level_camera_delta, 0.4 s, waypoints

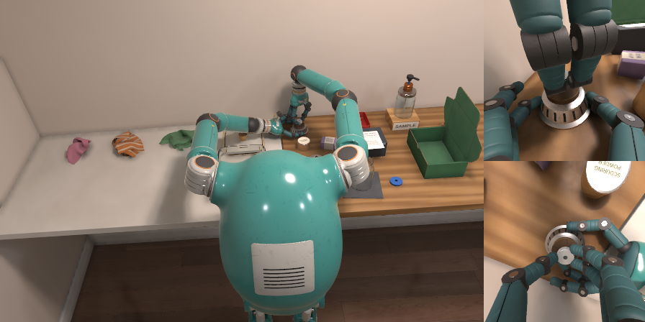R 167 1156 1604, 1 100 -1, -86 0 -51, 16, tips 0 -17 145, 12 16 146, -12 16 146. L 160 1197 1599, 92 31 25, 22 14 -97, 78, tips 0 41 146, 12 -69 147, -12 -40 147. Base. Camera 1216, -5 65 76, 100 8 0

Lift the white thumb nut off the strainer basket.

R499499502500397500485t500515494i500488495m500489496 L501507498500500501485t500490499i500500500m500521497 B500500500
